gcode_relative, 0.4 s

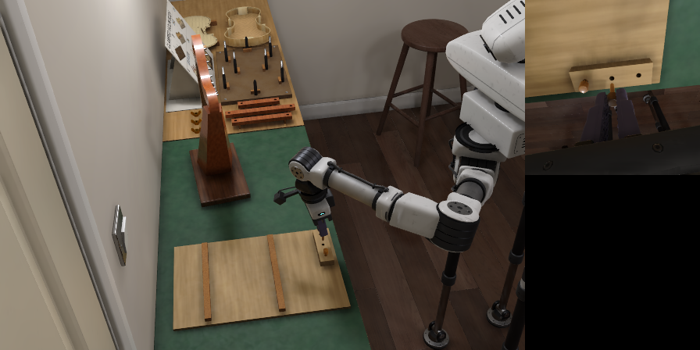R 661 -44 84, -17 3 -99, -13 -99 0, 11. Camera 1132 997 1166, -23 -75 -62, -94 34 -7

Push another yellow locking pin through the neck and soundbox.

G91 G1 X-0.1 Y0.1 Z17.7 A0.0 B0.0 C0.0 S0.4
